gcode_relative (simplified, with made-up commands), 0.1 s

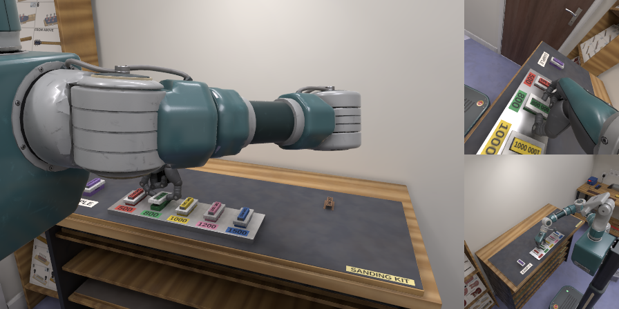R 425 13 41, -14 2 -99, 3 100 1, 17, tips 17 23 107, 18 65 108, 6 45 65, -10 43 57, -22 41 52. Base. Camera -244 -396 456, 89 29 -36, 32 -95 1

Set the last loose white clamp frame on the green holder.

G91 G1 X0.1 Y0.2 Z-2.0 A0.0 B-1.8 C0.0 S1.7
